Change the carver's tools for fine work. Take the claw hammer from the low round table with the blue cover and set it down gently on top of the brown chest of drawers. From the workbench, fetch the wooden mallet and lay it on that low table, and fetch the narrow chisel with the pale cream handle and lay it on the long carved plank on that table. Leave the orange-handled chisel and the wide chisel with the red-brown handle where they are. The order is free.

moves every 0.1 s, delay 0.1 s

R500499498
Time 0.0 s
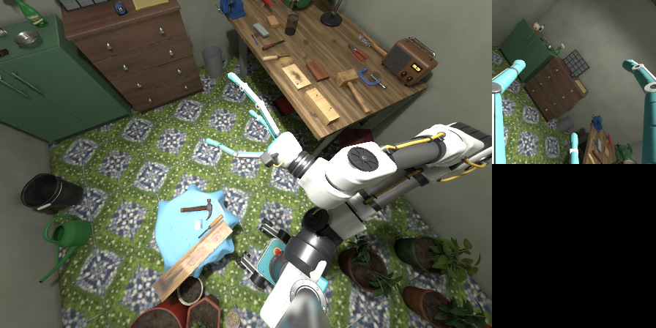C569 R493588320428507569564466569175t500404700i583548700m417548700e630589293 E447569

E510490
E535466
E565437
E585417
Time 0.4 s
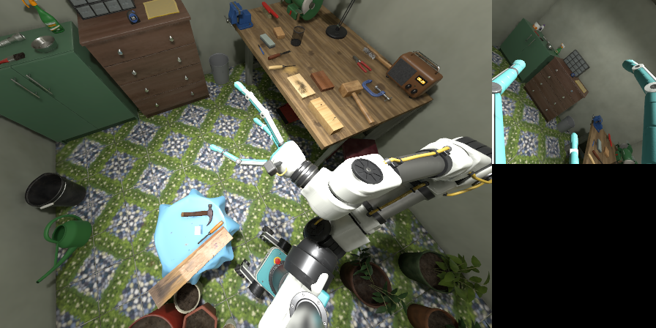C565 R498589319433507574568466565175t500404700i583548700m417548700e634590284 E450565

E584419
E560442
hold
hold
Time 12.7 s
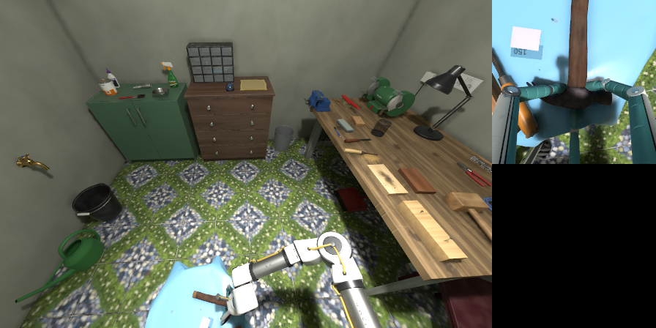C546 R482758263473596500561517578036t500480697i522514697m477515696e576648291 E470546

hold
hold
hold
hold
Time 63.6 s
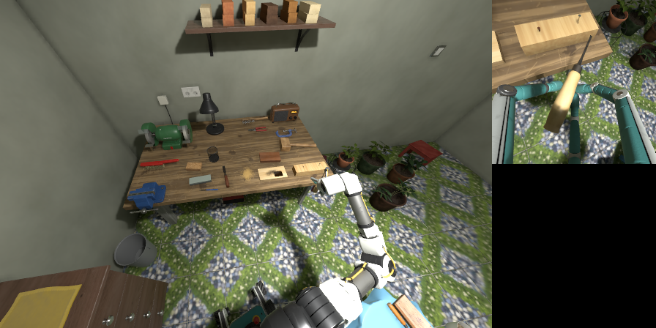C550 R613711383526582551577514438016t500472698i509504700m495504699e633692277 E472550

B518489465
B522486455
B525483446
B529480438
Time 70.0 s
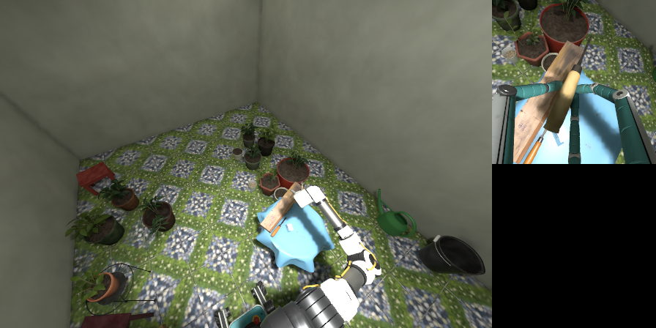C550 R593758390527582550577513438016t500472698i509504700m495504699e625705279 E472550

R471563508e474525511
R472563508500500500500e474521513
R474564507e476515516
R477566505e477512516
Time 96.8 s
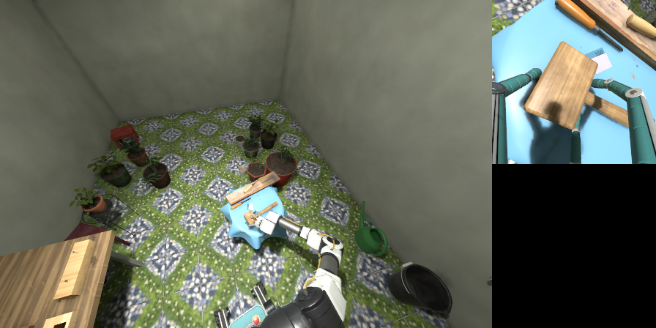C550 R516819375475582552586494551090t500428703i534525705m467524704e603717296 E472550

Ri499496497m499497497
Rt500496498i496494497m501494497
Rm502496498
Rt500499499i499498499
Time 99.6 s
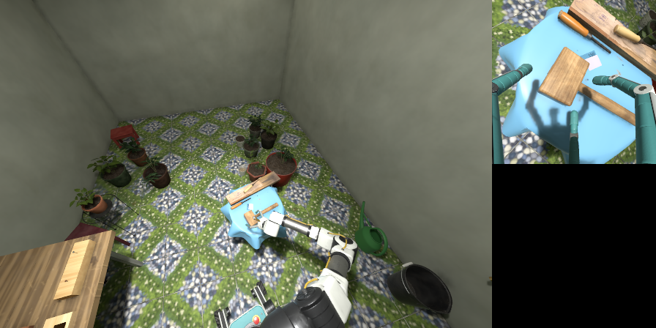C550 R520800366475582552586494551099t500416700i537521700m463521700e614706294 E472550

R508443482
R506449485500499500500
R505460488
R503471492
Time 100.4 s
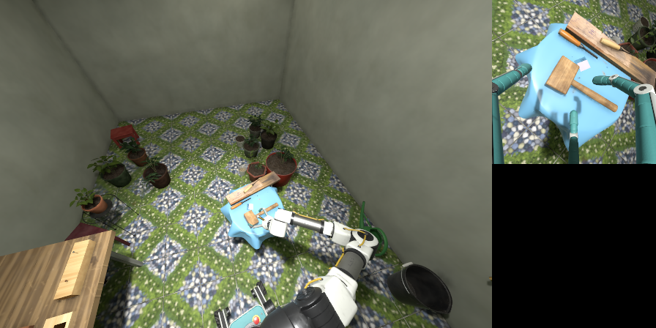C550 R524774359474582552585494552100t500415700i537521700m463521700e624688295 E472550

hold
hold
hold
hold
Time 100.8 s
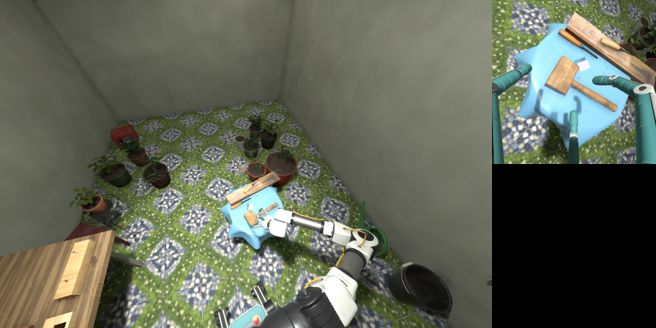C550 R524774358474582552585494552100t500415700i537521700m463521700e624688295 E472550

hold
hold
hold
hold
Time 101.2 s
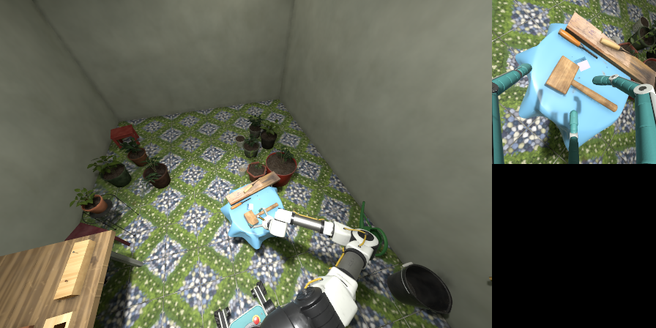C550 R524774358474582552585494552100t500415700i537521700m463521700e624688295 E472550

done
